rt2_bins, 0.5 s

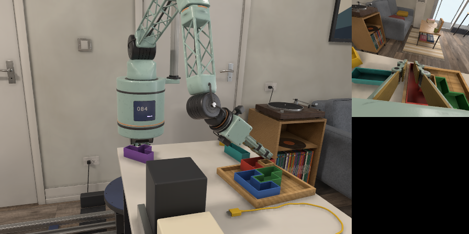R 780 354 61, -8 80 -59, 99 10 0, 24. Camera 1596 -238 455, -93 27 -26, 27 96 3

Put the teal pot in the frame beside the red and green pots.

0 120 127 155 128 128 102 220
